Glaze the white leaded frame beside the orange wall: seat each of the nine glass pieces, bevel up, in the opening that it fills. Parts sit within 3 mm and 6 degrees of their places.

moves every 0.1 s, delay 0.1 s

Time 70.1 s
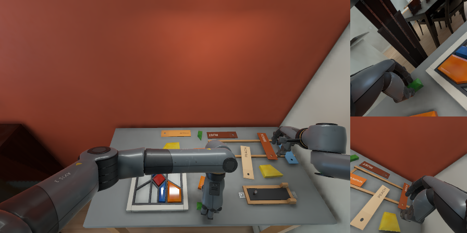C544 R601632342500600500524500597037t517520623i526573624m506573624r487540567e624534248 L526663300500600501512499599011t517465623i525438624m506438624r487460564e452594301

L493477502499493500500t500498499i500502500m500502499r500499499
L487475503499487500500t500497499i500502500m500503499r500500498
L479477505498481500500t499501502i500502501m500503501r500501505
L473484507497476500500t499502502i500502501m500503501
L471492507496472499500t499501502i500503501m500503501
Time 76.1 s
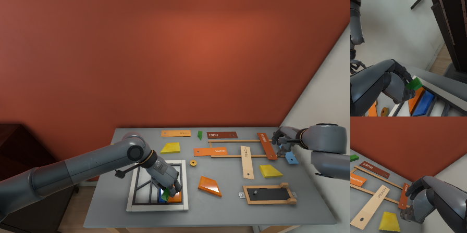C545 R601632342500600500524500597037t517520623i526573624m506573624r487540567e624534248 L490650309512599494410513541018t517470623i525436625m506436625r487458556e393592274

L472514506500474498500
L478514505500479498500
L486512503500486498500e491495483
L493507501500493499500
L498503500
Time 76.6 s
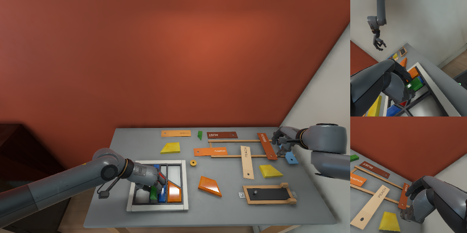C544 R601631342500600500524500597037t517520623i526573624m506573624r487540567e624534248 L478656312518598500402518500018t517470623i525436625m506436625r487458556e383588258

hold
hold
L500503498501501501500
L500507496501502502500t502485496r500499500
L500508497
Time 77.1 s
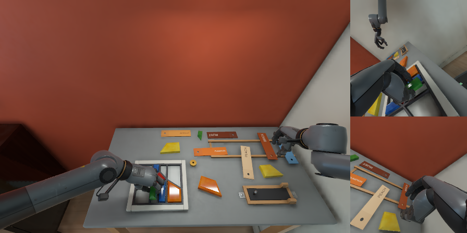C545 R601631342500600500524500597037t517520623i526573624m506573624r487540567e624534248 L477658311518598500402518499018t517470623i525436625m506436625r487458556e382588257

L500506500
L500505500
L500504500
hold
hold
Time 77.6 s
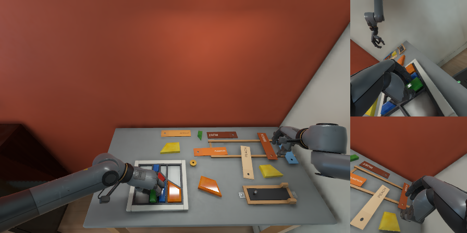C545 R601631342500600500524500597037t517520623i526573624m506573624r487540567e624534248 L477661311516599501401516500017t517470623i525436625m506436625r486457556e383590257

hold
Lt501493498i500504499m500504499
L500499500t500501500i500501500m500501500
Li500499500m500499500
Lt500501500i500498500m500498500
Lt500501500i500497500m500497500
